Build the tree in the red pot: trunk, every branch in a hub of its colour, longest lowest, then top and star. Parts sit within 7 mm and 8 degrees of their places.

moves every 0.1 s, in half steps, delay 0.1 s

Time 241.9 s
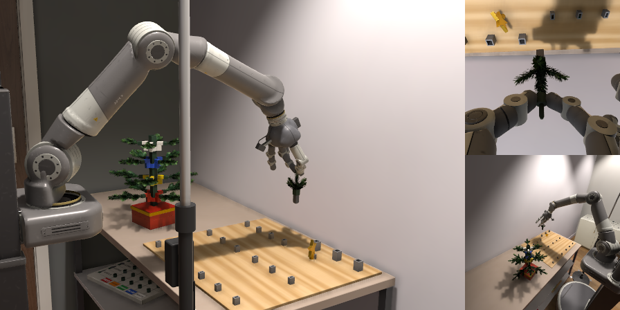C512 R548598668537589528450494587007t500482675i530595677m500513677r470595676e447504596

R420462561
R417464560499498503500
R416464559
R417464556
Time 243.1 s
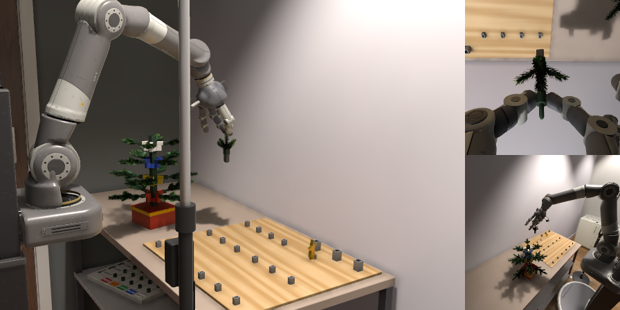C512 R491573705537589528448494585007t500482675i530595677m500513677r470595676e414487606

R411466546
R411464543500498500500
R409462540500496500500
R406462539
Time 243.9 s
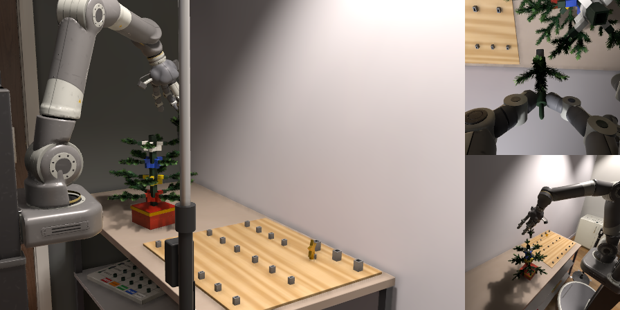C512 R449557724536589529445495583007t500482675i530595677m500513677r470595676e401485609

R415474531500498500500
R421482529
R430490524500498500500
R453502516
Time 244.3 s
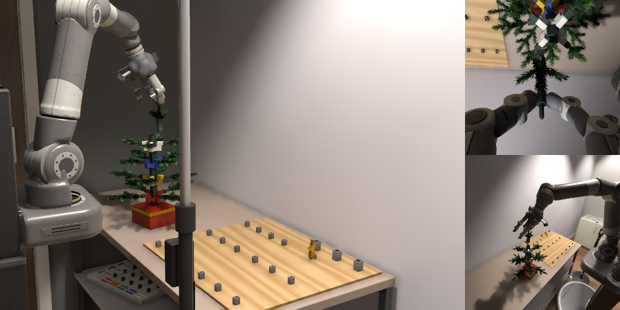C512 R431552730536589529444496582007t500482675i530595677m500513677r470595676e398485611

R475512509
R492512503499498503500t500520490m500472486
hold
hold
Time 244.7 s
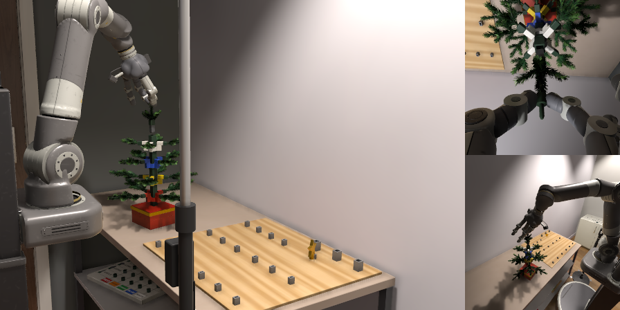C512 R426554732535589529443495582007t500482675i530595677m500513677r470595676e398485613

hold
R500506500503500501500
R500512500503502501500
R502514499
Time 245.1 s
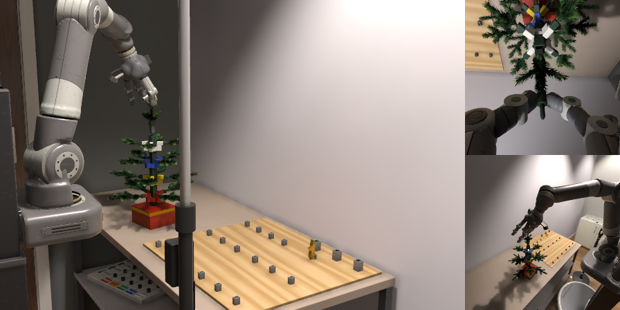C512 R426555732534589530443494582007t500483675i530595677m500513677r470595676e398485613

R503518501
R502520499
R502520499503500501500
R502524499
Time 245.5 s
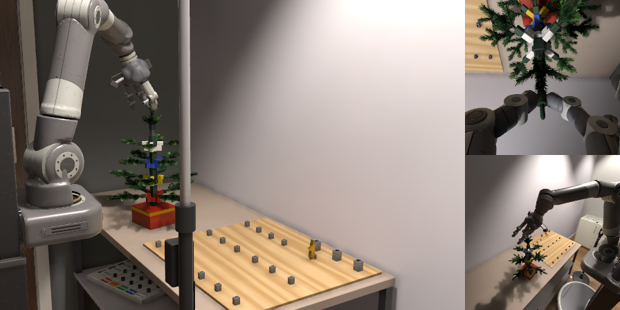C512 R426558732535589531443494582007t500483675i530595677m500513677r470595676e398485613

R502528499
R503528501498498501500
R502526499
R502518499
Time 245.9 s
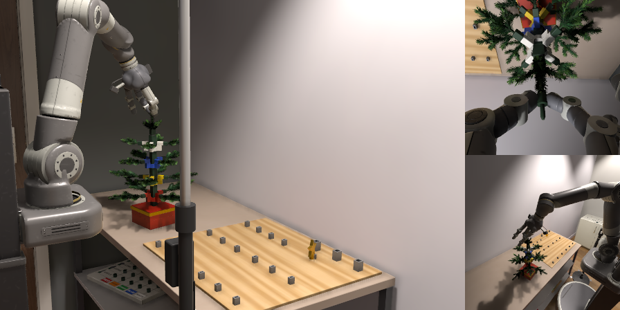C512 R426563732534589531443493582007t500483674i530595677m500513677r470595676e398485613

hold
hold
R502506499t500514494m500478490
R502500499t500505498m500492497
Rt500499500m500501500
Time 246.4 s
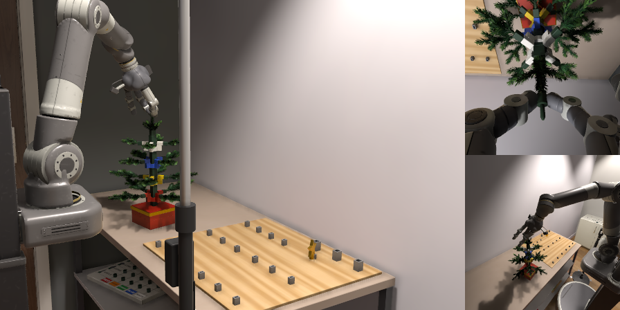C512 R426563732534589532442493581007t500483674i530595677m500513677r470595676e398485613

Rt500498500m500502500
Rt500497500m500503500
Rt500496500m500503500
Rt500491500i500515492m500510500r500514493
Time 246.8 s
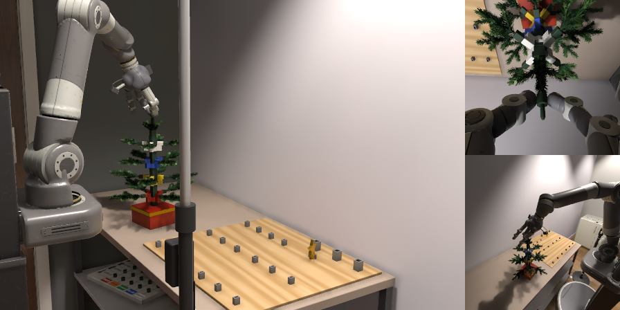C512 R427563732534589531443493582012t500480675i530595677m500516678r470595676e398485613

Rt500492501i500518490r500520489
Rt500495501i500517490m500506500r500522486
Rt500500501i500515490m500500501r500515489
Ri500512490m500498500r500511491
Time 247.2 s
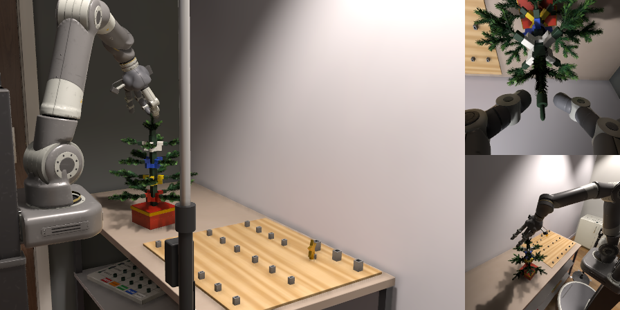C512 R427564732534589531443493582029t500473675i530611668m500525678r470613666e399485613

Ri500510492
hold
R500496500i500503497r500502498
R504480500
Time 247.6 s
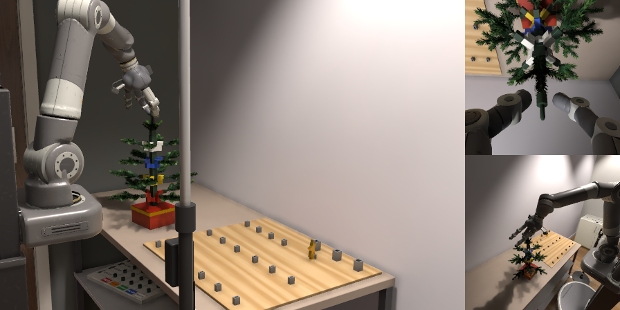C512 R427564732534589531443493582026t500474676i530624658m500523678r470623658e399485613

R512462497i500501499
R539454487499498503500i500503497
R569456477498494504500i500503497
R589466471498492504500i500504496
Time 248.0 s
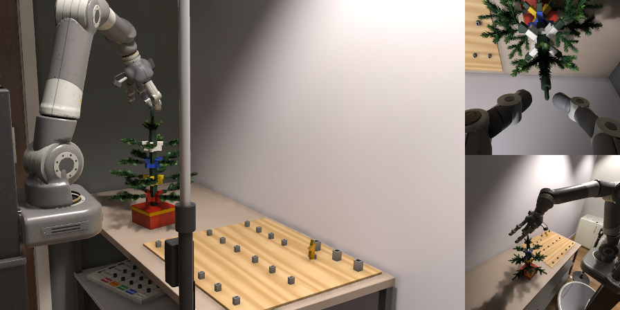C512 R430556731533589531442493581026t500474676i530621660m500523678r470624657e398485611

R599476469498492504500i500503497
R604482469496492505500i500503497
R604490469496492505500
R604496466498492504500e543508496
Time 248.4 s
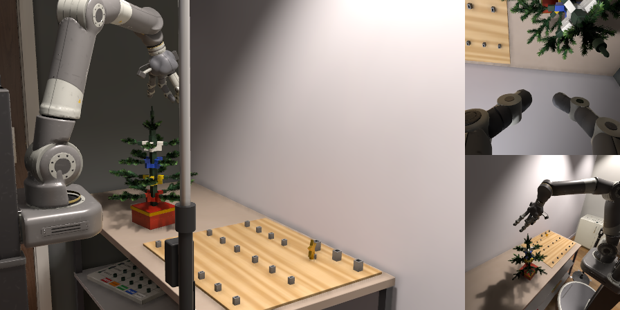C512 R452550724528591531437493577026t500474676i530620661m500523678r470624657e402485609

R602502463498492504500i500503497
R600510459496492505500i500503497
R597518459496492505500i500506494
R595526455498494504500
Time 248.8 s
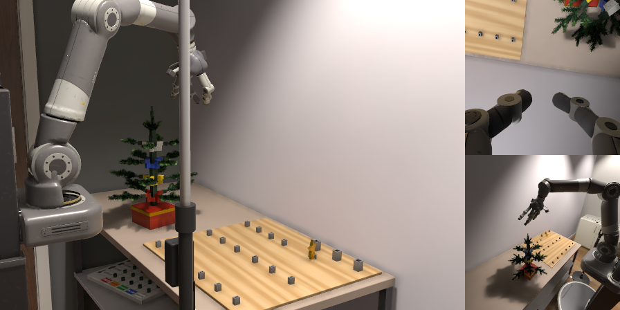C512 R474551716522593530432492573026t500474676i530618663m500523678r470624657e412487608

R593532452498494504500
R587538451497492502500
R585544450497492502500
R581548448495494503500
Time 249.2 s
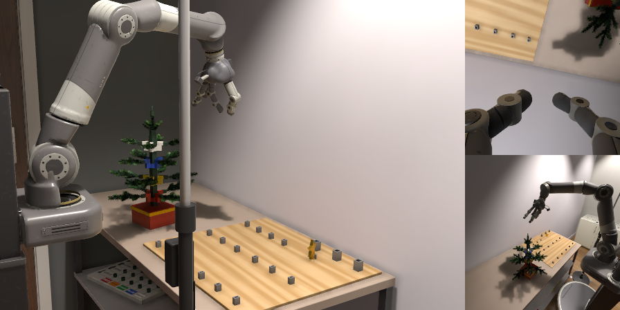C512 R495558706517594529428492569026t500474676i530619662m500523678r470624657e423491607

R578552447497494502500
R574556448498492504500
R570560446498492504500
R570562446497494502500
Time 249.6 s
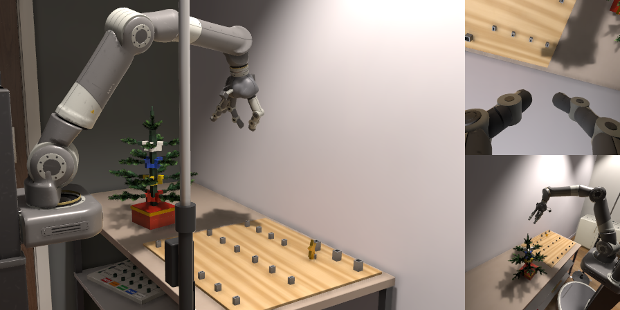C512 R513570694513595528424491565026t500474676i530619662m500523678r470624657e434496605

R565564446497494502500
R562568446497494502500
R561570444497494502500
R558570446497494502500
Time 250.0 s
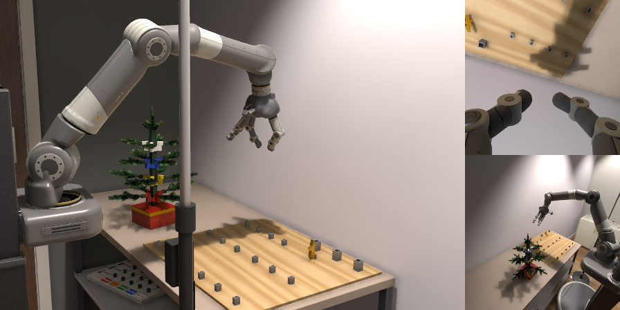C512 R528584682509596526421491561026t500474676i530619662m500523678r470624657e445504602

R556572447497494502500
R554574444497496502500
R552574445497496499500
R551576446497494499500
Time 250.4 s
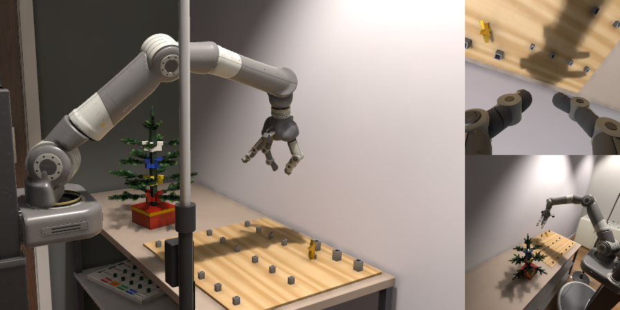C512 R540601669505597524419491557026t500474676i530619662m500523678r470624657e456513599

R549576447497494502500
R547578448497494502500
R546578449498496501500
R541578452498496501500
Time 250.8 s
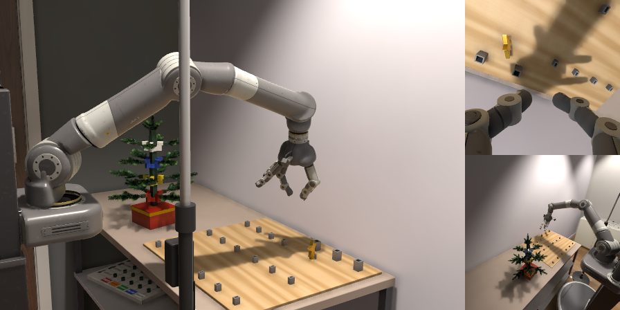C512 R552618657503598521416491553026t500474676i530619662m500523678r470624657e466525597

R537578457497496499500
R532580465497496499500
R527576471
R517562482
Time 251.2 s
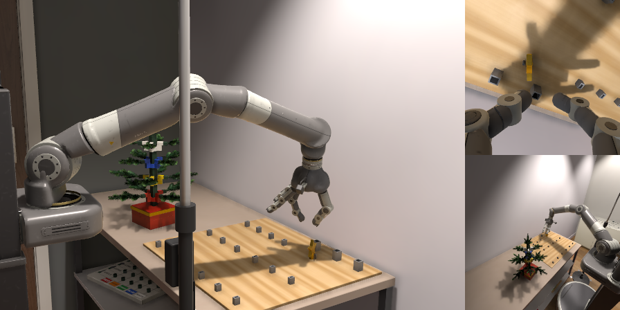C512 R560636648501598520414491551026t500474676i530619662m500523678r470624657e473539595

R507544493
R501522497499500498500
hold
hold
